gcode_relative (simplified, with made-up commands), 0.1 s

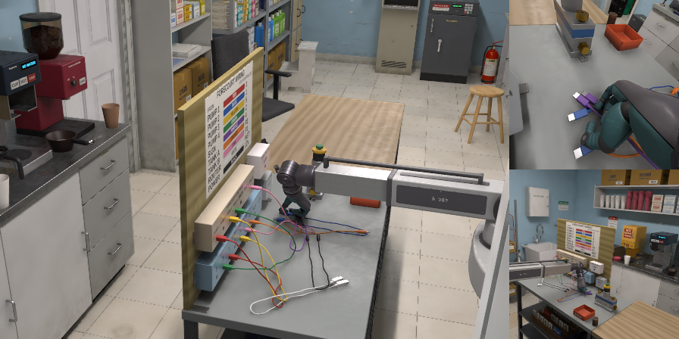R 744 -211 13, 41 -10 -91, -73 -63 -26, 10, tips 17 27 104, 17 68 106, 7 36 86, -9 32 79, -18 32 70. Base. Camera 367 1699 1028, 24 -89 -40, -96 -27 2

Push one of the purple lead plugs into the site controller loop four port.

G91 G1 X-0.2 Y0.3 Z-2.2 A0.0 B0.0 C0.0 S10.3
